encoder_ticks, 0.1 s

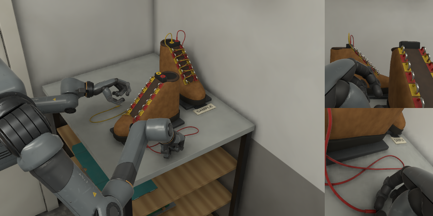R joints 14 32 -32 104 23 -62 21, 572 -150 -1, -1 1 -100, 94 35 -1, 0, tips 16 37 107, 25 53 109, 6 44 68, -13 42 60. L joints -6 31 -26 113 -2 -15 69, 567 117 107, 46 -66 -59, -86 -19 -47, 3, tips 17 -33 108, 25 -61 109, 6 -44 75, -13 -40 67. Torso joints 662. Base. Camera -100 -944 951, 51 64 -58, 78 -62 0
2212,2411,1678,3226,2310,1342,2292,0,16,37,107,25,53,109,6,44,68,-13,42,60,1981,2396,1748,3329,2027,1882,2828,3,17,-33,108,25,-61,109,6,-44,75,-13,-40,67,662,0,0,2048

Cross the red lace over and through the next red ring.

2200,2408,1672,3250,2292,1329,2305,6,17,30,107,25,63,109,6,44,72,-13,41,63,1963,2399,1740,3264,2086,2093,2836,3,17,-33,108,25,-61,109,6,-43,74,-14,-40,66,662,0,0,2048
